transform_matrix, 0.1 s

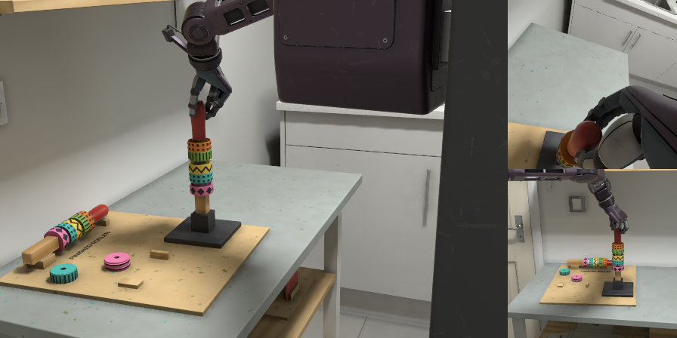R 568 -425 281, 33 20 -92, -13 -96 -25, 25, tips 11 20 104, 20 58 105, 5 58 105, -9 36 47, -18 35 43. Base. Camera -188 607 541, 50 -82 -29, -86 -51 -2
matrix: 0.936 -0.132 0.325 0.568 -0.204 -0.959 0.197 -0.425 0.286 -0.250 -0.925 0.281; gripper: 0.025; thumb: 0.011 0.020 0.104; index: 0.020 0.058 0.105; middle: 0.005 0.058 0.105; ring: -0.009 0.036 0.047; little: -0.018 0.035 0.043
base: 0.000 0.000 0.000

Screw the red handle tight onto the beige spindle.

matrix: 0.777 -0.449 0.441 0.569 -0.516 -0.856 0.038 -0.424 0.360 -0.257 -0.897 0.281; gripper: 0.011; thumb: 0.016 0.037 0.100; index: 0.019 0.051 0.103; middle: 0.005 0.050 0.103; little: -0.018 0.035 0.042
